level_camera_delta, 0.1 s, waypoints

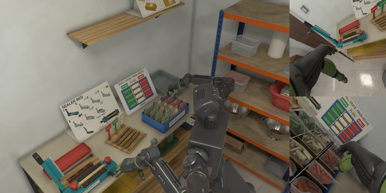R 171 1239 1644, -4 100 3, -89 -5 45, 25, tips 15 27 124, 23 67 125, 6 67 125, -10 40 66, -21 39 59. L -98 1016 749, 0 100 0, 93 0 -37, 96, tips 15 12 123, 21 -106 124, 4 -106 125, -13 -107 122, -28 -104 102. Base. Camera 1361, -2 60 80, 100 4 0

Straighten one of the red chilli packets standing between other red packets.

R500516501500500501501t500500500i500500500m500501500r500500499l499501499 L499500499 B500500500
